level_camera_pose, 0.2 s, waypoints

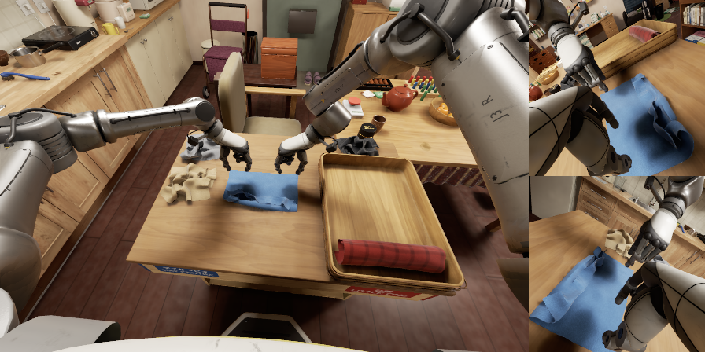R 86 568 483, -1 99 -12, -99 1 14, 28, tips 13 20 134, 16 82 135, 7 47 80, -11 43 71. L -93 567 495, 0 99 -12, -100 0 1, 29, tips 13 -19 134, 16 -82 135, 7 -47 80, -11 -43 71. Base. Camera 639, 0 78 63, 100 0 0
R521642371499599488401501514028t500500500i500500500m500500500r500500500 L477642374500599488400500501029t500500500i500500500m500500500r500500500 B500500500

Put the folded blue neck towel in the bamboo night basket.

R522642373500600495401501512028i500500501 L477641376500600495400500503029
